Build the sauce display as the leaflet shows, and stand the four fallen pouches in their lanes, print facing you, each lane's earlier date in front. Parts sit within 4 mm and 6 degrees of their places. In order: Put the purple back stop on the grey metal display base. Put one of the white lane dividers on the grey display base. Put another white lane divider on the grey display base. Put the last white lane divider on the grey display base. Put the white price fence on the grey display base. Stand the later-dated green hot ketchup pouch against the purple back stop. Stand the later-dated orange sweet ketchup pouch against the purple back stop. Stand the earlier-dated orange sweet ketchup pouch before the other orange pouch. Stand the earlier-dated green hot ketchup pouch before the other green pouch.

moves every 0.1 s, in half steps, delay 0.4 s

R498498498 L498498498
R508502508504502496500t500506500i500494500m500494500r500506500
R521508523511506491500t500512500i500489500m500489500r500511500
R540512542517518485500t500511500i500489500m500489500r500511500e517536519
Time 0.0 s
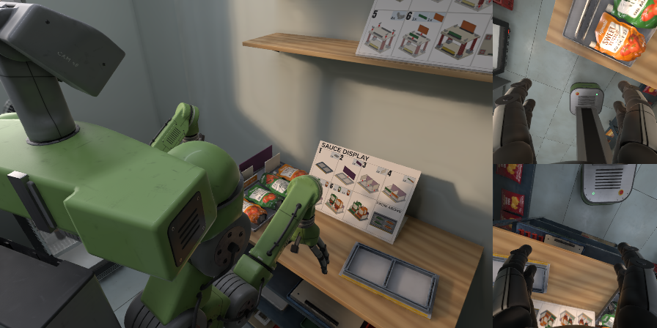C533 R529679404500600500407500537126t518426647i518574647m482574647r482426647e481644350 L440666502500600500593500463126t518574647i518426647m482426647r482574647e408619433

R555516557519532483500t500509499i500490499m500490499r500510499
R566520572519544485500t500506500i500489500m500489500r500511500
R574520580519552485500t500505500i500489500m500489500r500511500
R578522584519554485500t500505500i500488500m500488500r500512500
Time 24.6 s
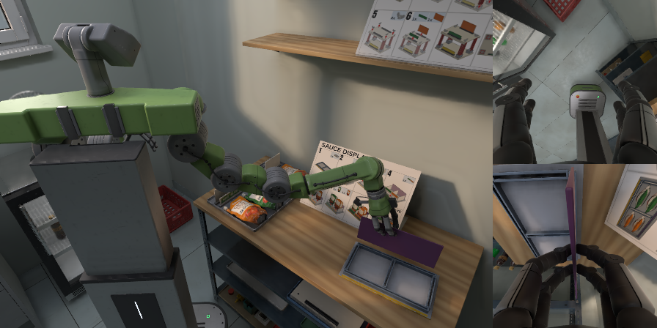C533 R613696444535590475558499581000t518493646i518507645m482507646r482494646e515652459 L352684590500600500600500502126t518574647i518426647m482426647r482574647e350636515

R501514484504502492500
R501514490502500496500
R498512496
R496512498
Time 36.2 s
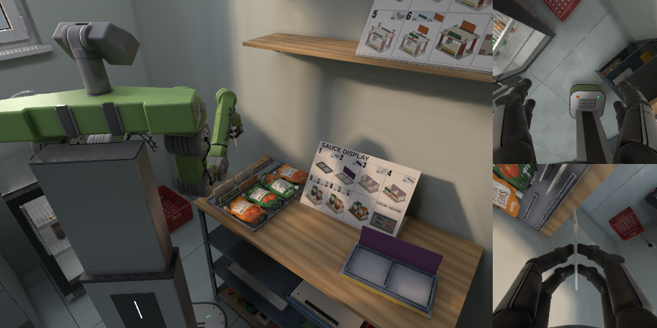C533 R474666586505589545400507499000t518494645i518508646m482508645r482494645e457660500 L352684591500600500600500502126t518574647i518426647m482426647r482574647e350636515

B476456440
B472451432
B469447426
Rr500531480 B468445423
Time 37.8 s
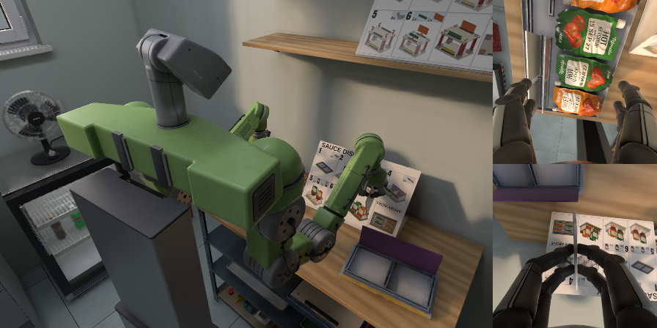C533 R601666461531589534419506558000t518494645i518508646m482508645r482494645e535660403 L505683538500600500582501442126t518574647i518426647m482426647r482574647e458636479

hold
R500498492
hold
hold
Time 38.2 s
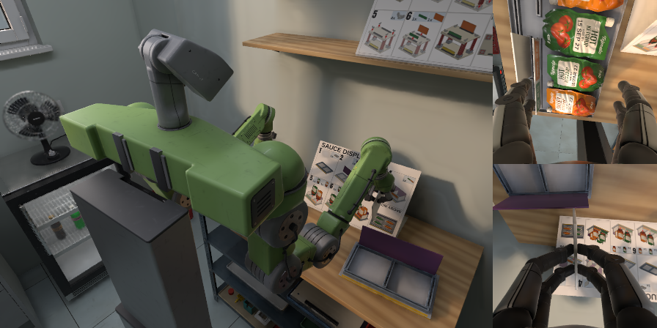C533 R603666458532589533420507559000t518494645i518508646m482508645r482494645e537660400 L509684536500600500581500441126t518574647i518426647m482426647r482574647e461636477

hold
hold
hold
R497506474
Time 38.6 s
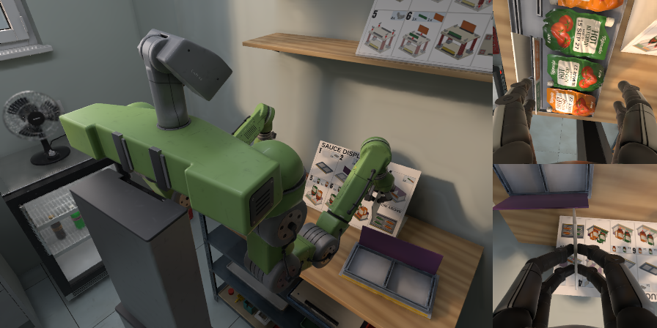C533 R603666457532589533420507559000t518494645i518508646m482508645r482494645e537660399 L509684535500600500581500441126t518574647i518426647m482426647r482574647e461636476

R497518446498500502500
R496530416496500506500
R499536398494500508500
R508542386491500510500
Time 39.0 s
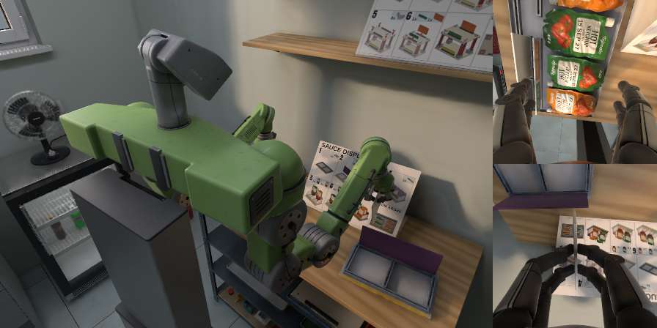C533 R603666458532589533420507559000t518494645i518508646m482508645r482494645e537660399 L509684536500600500581500441126t518574647i518426647m482426647r482574647e461636476

R520548383489500511500i500466477r500530481
R538552386489498513500
R558554395489498513500
R579552408489500513500
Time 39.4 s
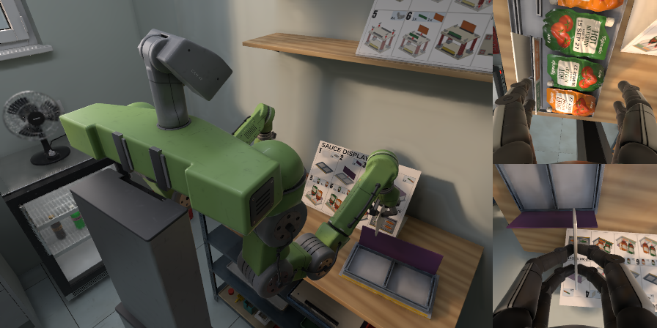C533 R603672442529590531420506559000t518494645i518508646m482508645r482494645e533664391 L509684535500600500581500441126t518574647i518426647m482426647r482574647e461636476

R594550423489500511500
R597546439490500507500
R589544451492500506500
R562538465
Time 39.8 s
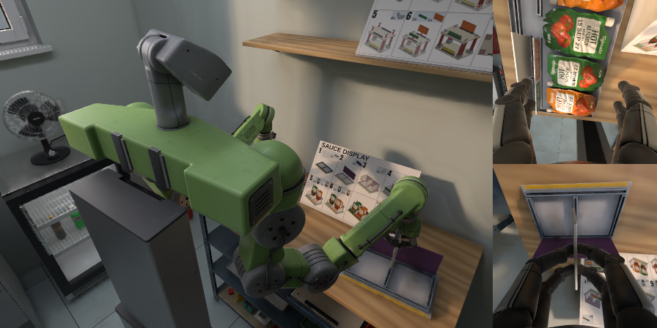C533 R611683419521595525418502558000t518494645i518508646m482508645r482494645e535664383 L509684535500600500581500441126t518574647i518426647m482426647r482574647e461636477

R537532478
R515518489
R502504496
hold
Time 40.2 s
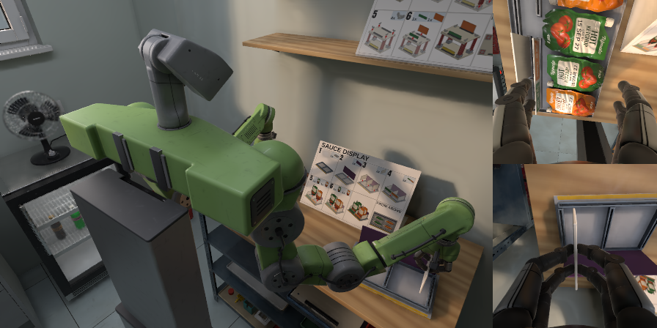C533 R630694405512597519418499557000t518494645i518508646m482508645r482494645e551660381 L509684535500600500581500441126t518574647i518426647m482426647r482574647e461636476

hold
R498502502498500494500
R498506504499500488500
R498506504501500486500
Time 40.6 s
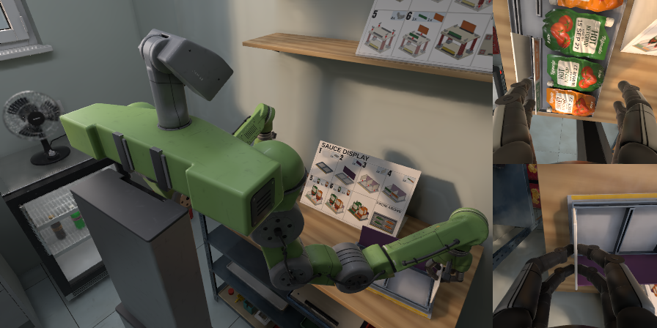C533 R635698402513597519418500558000t518494645i518508646m482508645r482494645e554660380 L509684535500600500581500441126t518574647i518426647m482426647r482574647e461636476

R498504504501500484500
R496506504501500484500
R496506506501500484500
R500510508501500488500
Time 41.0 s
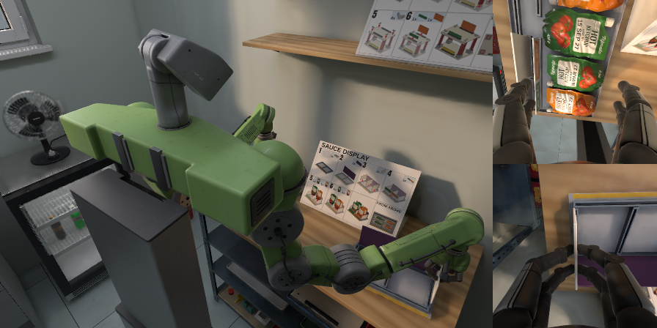C533 R636700402517597518418503558000t518494645i518508646m482508645r482494645e552662380 L509684535500600500581500441126t518574647i518426647m482426647r482574647e461636476

R501516510
R500516506500500498500
R498512502
R498510498
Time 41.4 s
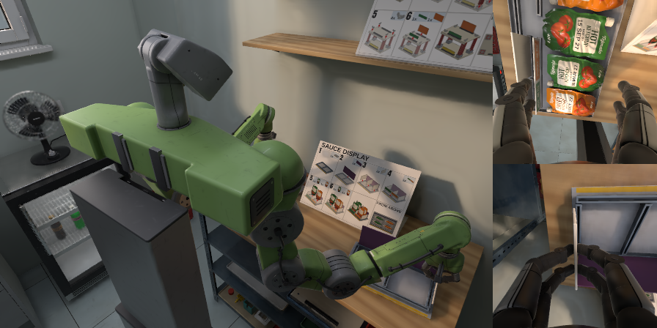C533 R636701403527594519419512558000t518494645i518508646m482508645r482494645e547667380 L509684535500600500581500441126t518574647i518426647m482426647r482574647e461636476

R496510498
R492506502
R490502505
R490500505502500502500
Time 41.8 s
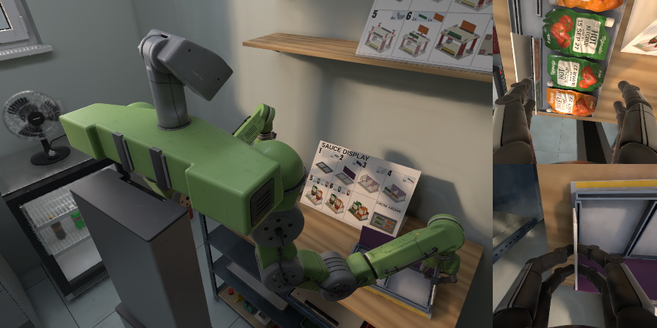C533 R636705405530594519419514557000t518494645i518508646m482508645r482494645e545669380 L509684535500600500581500441126t518574647i518426647m482426647r482574647e461636476

R490502503
R492502496504500506500
R497502486505500510500
R499500478507500510500
